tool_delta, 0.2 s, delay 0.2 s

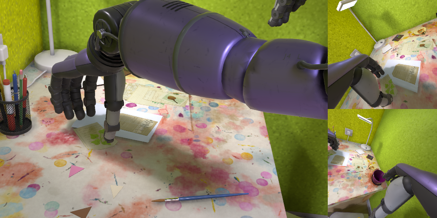R 412 331 1084, -5 100 -6, -64 2 77, 168, tips 26 -19 216, 37 182 218, 7 183 219, -22 184 213, -49 181 180. L -127 539 876, -2 100 2, 57 3 -82, 94, tips 27 -22 218, 37 -142 219, 7 -142 219, -22 -143 213, -48 -146 191. Camera 591, 4 49 87, 100 -7 0

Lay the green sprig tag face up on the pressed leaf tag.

R500500500 L499496510500500500501t500500500i500500500r500500500
